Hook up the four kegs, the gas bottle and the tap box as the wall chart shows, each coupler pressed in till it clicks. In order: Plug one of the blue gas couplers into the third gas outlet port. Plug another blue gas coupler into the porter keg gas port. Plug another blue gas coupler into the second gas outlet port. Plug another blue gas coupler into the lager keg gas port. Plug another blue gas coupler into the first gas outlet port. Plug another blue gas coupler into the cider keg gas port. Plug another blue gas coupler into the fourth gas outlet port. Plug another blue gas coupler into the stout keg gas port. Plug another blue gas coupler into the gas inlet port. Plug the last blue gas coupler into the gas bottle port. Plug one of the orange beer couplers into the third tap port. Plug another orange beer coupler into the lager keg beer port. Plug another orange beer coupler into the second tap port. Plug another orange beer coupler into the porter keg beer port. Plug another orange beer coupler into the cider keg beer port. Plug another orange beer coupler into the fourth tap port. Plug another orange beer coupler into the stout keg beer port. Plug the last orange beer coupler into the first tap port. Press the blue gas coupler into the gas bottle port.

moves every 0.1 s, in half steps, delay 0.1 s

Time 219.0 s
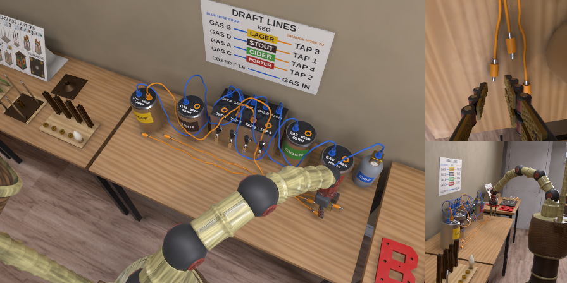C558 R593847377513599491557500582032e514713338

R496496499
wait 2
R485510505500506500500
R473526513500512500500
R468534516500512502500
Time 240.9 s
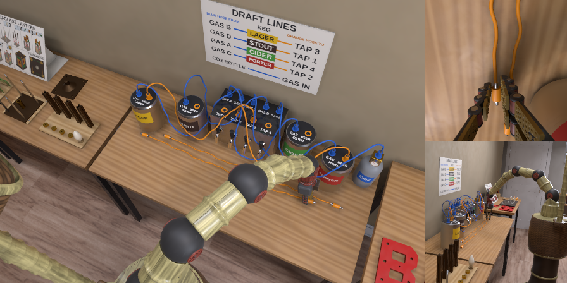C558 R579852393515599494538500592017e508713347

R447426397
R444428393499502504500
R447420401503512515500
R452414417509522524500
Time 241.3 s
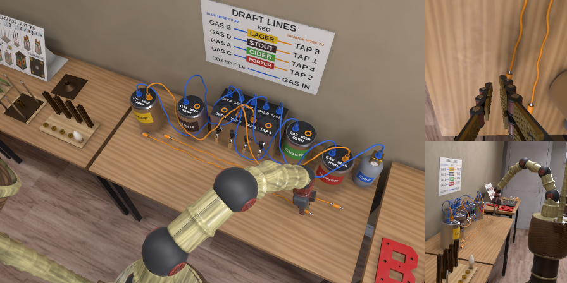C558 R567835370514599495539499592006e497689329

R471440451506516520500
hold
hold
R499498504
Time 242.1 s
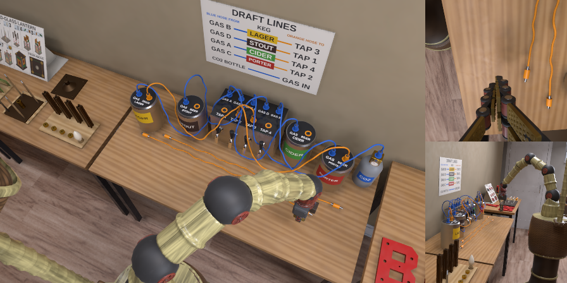C558 R563826362503600498547500588000e495684324

R545550540495506493500
R557552548494508489500
R557558548494510489500
R554552544494510489500
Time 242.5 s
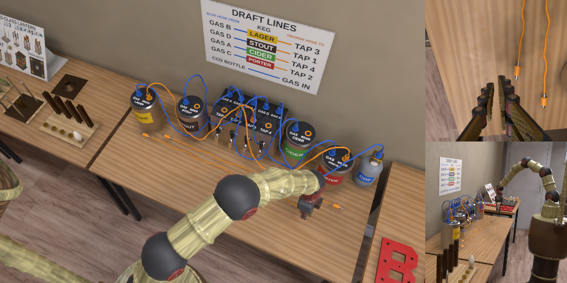C558 R572835370507600495551501586012e502695331

R542542535498506491500
R529530526499502494500
R516512513501502494500
R505500503
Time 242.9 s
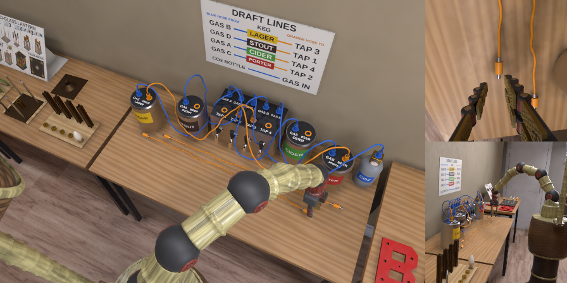C558 R582846378512599491555501583032e509707338

hold
hold
hold
hold
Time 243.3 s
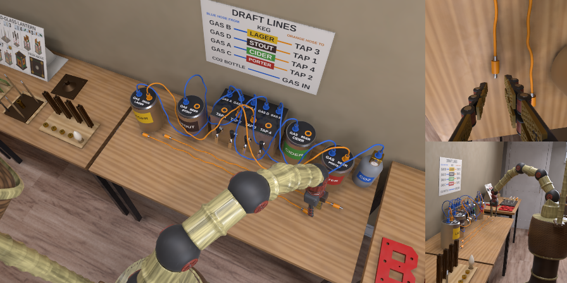C558 R583846378513599492556500583032e509708339

R484512509
R470528518500502500500
R463538521500504502500
R470534518
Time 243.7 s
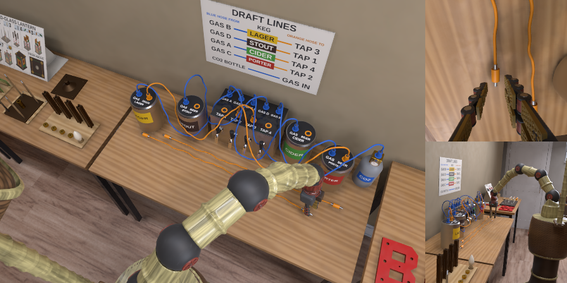C558 R579850381513599491556500583032e508709341

R477530514500502500500
R484522509
R489514504
R494506501
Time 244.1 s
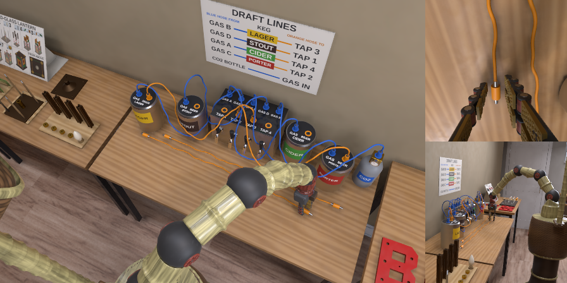C558 R575857384512599491558500582032e508714344

R496500499
R498498500
R498498500500500500468
hold
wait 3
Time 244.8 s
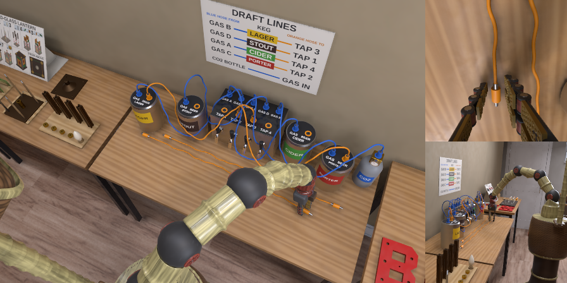C558 R575858384512599491558500582032e508714344

hold
hold
hold
hold
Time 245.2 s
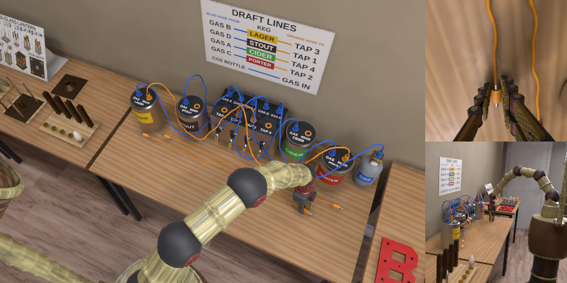C558 R575858384512599491558500582017e508714344

hold
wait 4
R496496497
hold
hold
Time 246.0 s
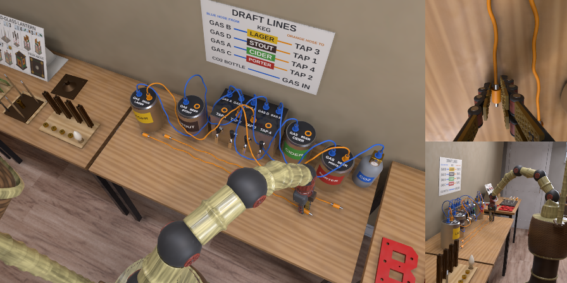C558 R575858384512599491558500582017e508714344

hold
R494466491
R488436479
R475414452
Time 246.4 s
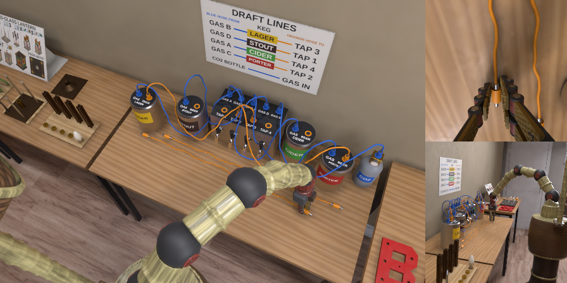C558 R574854383513599491557500582017e507713344

R460414425
R451410408503504505500
R449406410506508511500
R454394425514518523500
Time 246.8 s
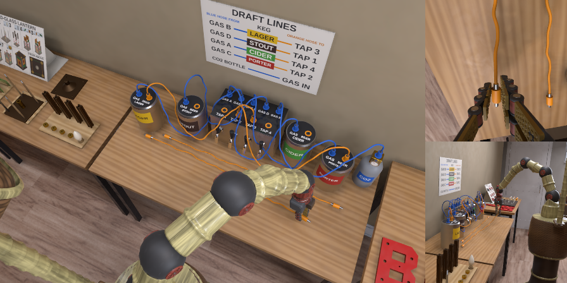C558 R566836367512599494559498581017e499695332

R464380448524530533500
R475372472533536537500
R481374492539536539500
R488378510544536535500
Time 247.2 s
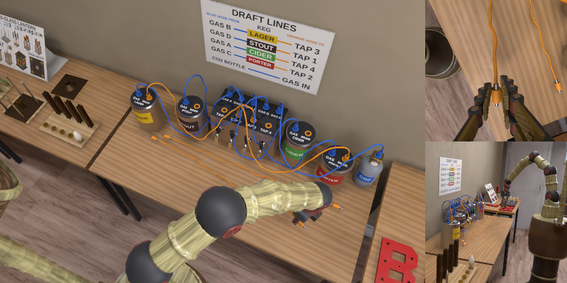C558 R559812358491599512575499566017e492679316

R491384523546538534500
R497390536547538528500
R503398546550538525500
R507406557553538521500
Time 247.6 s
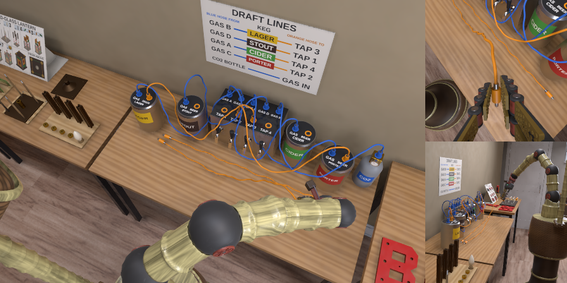C558 R558787365479583551592499540017e488673303

R511414566554538517500
R515424577554538513500
R519430588555540509500
R524438601554540505500
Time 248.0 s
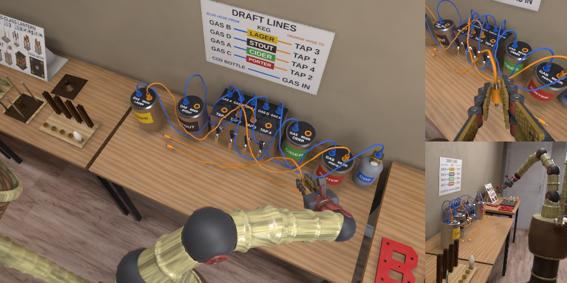C558 R561773378488560579599498516017e486672301

R528446612553542501500
R532458623552542496500
R533468629546540495500
R536484632534536495500
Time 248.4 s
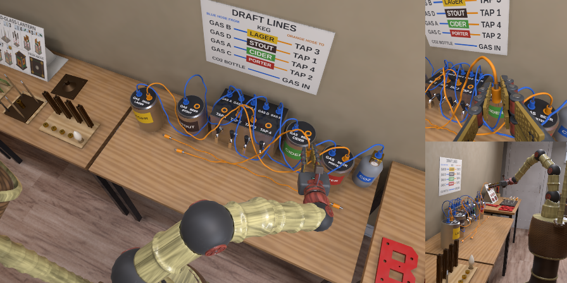C558 R567764402513528595599498487017e485675306

R537500630524530495500
R532530621513520497500
R529558608
R520592582502504498500
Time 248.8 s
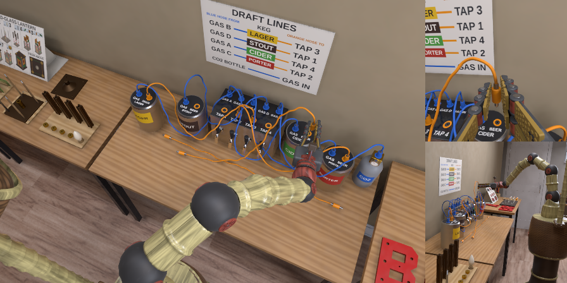C558 R575767429530515594595498470017e489684320

R512614553
R503618525
R500602512
R501574515
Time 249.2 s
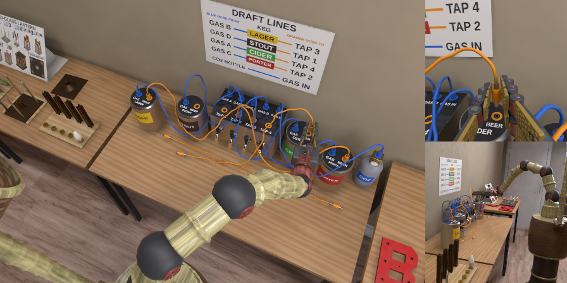C558 R578790439531514594595498469017e499700332

R503546525
R508520532
R508506532
R504498521
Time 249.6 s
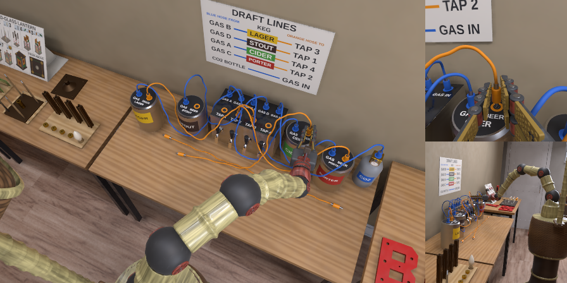C558 R580799445531514594595498469017e503710338

hold
hold
hold
hold
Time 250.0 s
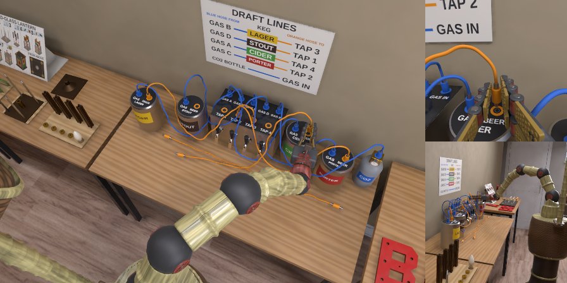C558 R581799446531514594595498469017e503711339

hold
hold
hold
hold
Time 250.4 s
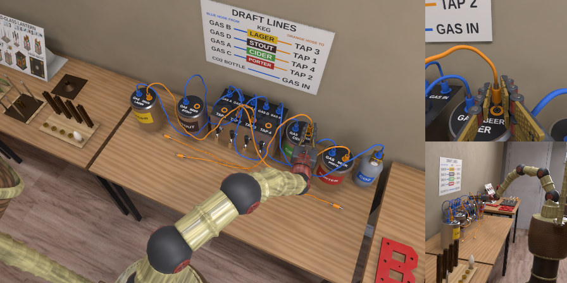C558 R581800447531514594595498469017e504711339

hold
R498502500
R498510500502500500500
R498514500
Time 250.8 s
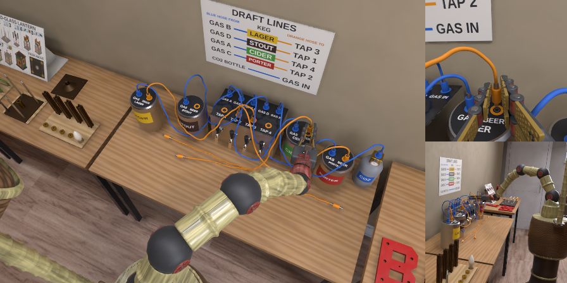C558 R581800447531514594595498469017e504712339

R498514498
R498512498
R496514497
R495520497498500502500
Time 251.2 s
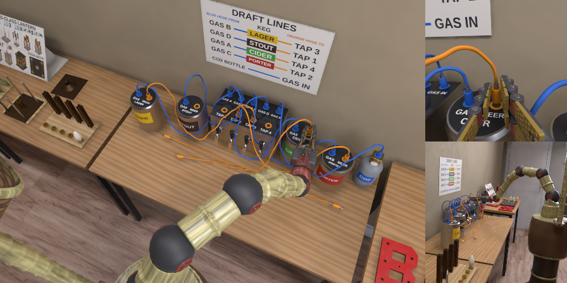C558 R581804447531513594595498469017e505714340

R495528495
R493532494493500503500
R491540492
hold
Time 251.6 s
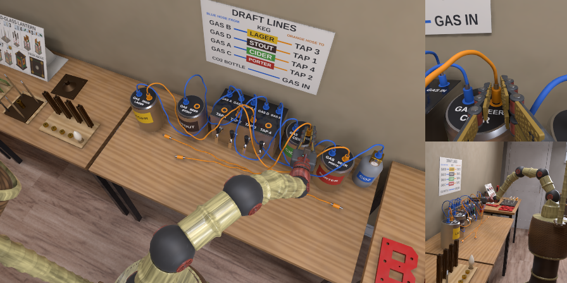C558 R581805446531512594595498469017e506716341

R493534494
R496514497495500503500
R496494499498500502500
R496492499
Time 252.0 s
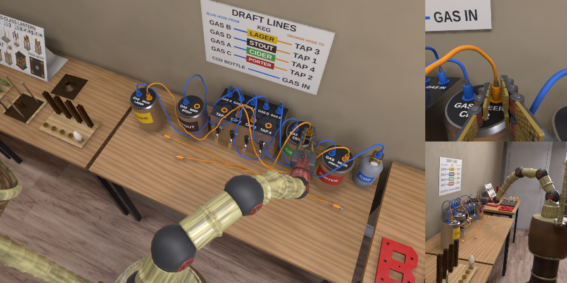C558 R581807447530513594595499469017e506718341

R496490497500500500500
hold
hold
R496494497500500498511
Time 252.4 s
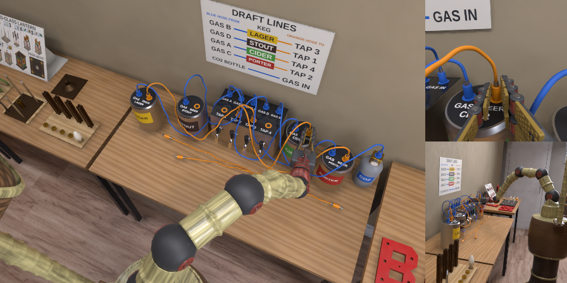C558 R581807447530514594595499469017e506717341

R496496497
hold
hold
hold
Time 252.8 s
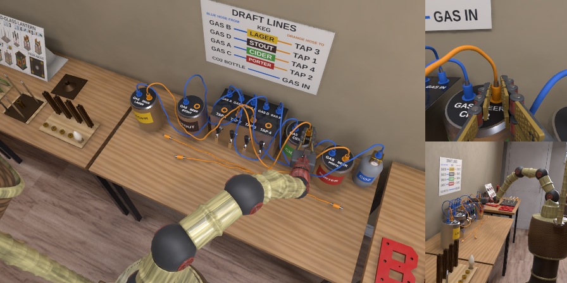C558 R581807447531513594595498469017e506717341

hold
hold
hold
hold
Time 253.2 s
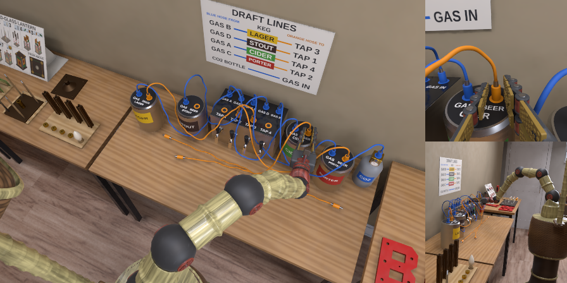C558 R581807446531513594595498469028e506717341

hold
R488488471500500500504
R477480440
R465462411496496501500
R455452401487486503500
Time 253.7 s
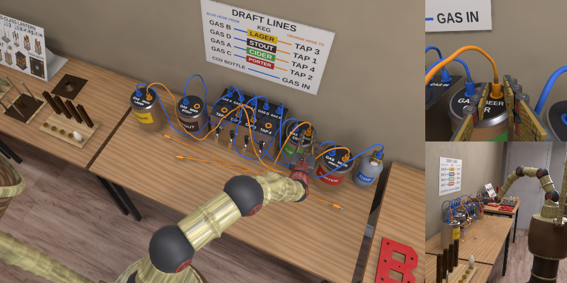C558 R579806441531514594595498469028e505713337

R445446409479466504500
R440450422473450505500
R438456432469438502500
R430460441465428499500
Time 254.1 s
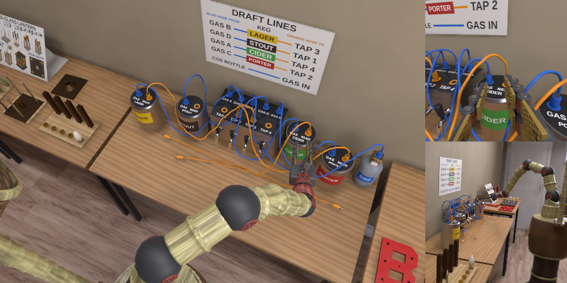C558 R568796422511526596599498489032e502697324

R421462447462422494500
R414464454462420488500
R410470459464418485500
R407472467467416481500
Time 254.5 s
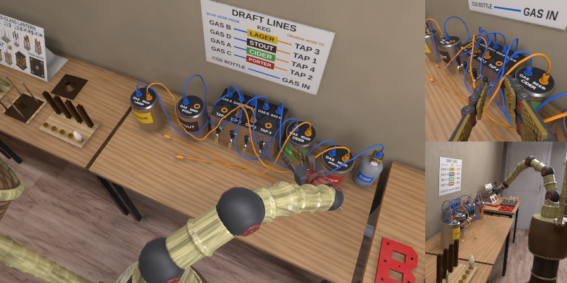C558 R550788410461553576588498547032e501688321

R403478474472416476500
R400480482477416473500
R395484485481416472500
R392486490486416469500
